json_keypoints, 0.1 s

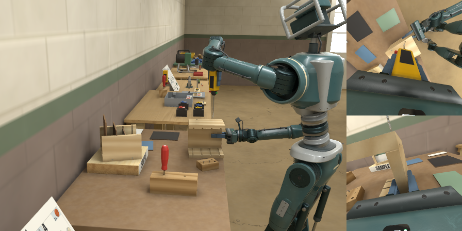R 506 24 92, 76 66 1, 66 -76 -1, 18. L 510 27 372, 0 0 -100, -100 7 0, 42. Base. Camera -550 1544 680, 64 -72 -25, -75 -67 1
{"right": {"points": [415.5, -54.9, 90.6, 493.8, 38.0, 91.9, 518.6, 9.5, 91.7]}, "left": {"points": [510.6, 27.4, 492.3, 479.2, 29.1, 372.4, 540.9, 24.9, 372.2]}, "base": [0.0, 0.0, 0.000]}

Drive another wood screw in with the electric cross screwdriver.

{"right": {"points": [415.2, -54.8, 91.5, 499.4, 31.3, 93.4, 512.5, 16.2, 93.2]}, "left": {"points": [507.3, 23.5, 488.1, 480.9, 24.9, 368.2, 532.8, 21.4, 368.0]}, "base": [-0.2, 0.1, 0.000]}
